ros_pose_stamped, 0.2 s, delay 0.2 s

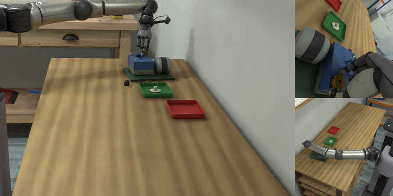R 200 -658 91, -1 0 -100, -97 26 1, 18, tips 13 18 104, 13 61 105, 5 36 62, -8 34 55. Base. Camera -1640 -605 549, 94 -4 -34, -2 -100 4
pose: {position: {x: 0.2004, y: -0.6577, z: 0.0911}, orientation: {x: 0.609, y: -0.793, z: -0.001, w: 0.004}}
gripper: {position: 0.0178}
thumb: {thumb_x: 0.0130, thumb_y: 0.0182, thumb_z: 0.1044}
index: {index_x: 0.0125, index_y: 0.0608, index_z: 0.1052}
middle: {middle_x: 0.0051, middle_y: 0.0364, middle_z: 0.0620}
ring: {ring_x: -0.0081, ring_y: 0.0338, ring_z: 0.0552}
base: {forward: 0.0000, left: 0.0000, turn_left: 0.000}

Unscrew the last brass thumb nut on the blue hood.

pose: {position: {x: 0.2012, y: -0.6569, z: 0.0911}, orientation: {x: 0.595, y: -0.803, z: 0.002, w: -0.003}}
gripper: {position: 0.0179}
thumb: {thumb_x: 0.0131, thumb_y: 0.0180, thumb_z: 0.1044}
index: {index_x: 0.0124, index_y: 0.0606, index_z: 0.1052}
middle: {middle_x: 0.0056, middle_y: 0.0362, middle_z: 0.0619}
ring: {ring_x: -0.0081, ring_y: 0.0342, ring_z: 0.0547}
base: {forward: 0.0000, left: 0.0001, turn_left: 0.000}
